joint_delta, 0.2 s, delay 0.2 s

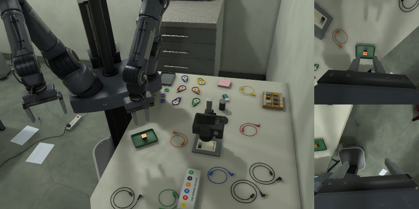R joints 4 0 -4 120 -23 60 4, 329 -301 250, 0 0 -100, 0 -100 0, 110. L joints -28 39 -2 106 -23 47 44, 409 40 157, 0 0 -100, 0 -100 0, 39. Torso joints 522. Base. Camera 1238 -120 923, -74 21 -64, 33 94 -8

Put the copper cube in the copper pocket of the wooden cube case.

L481572464576466353560500 B500500500
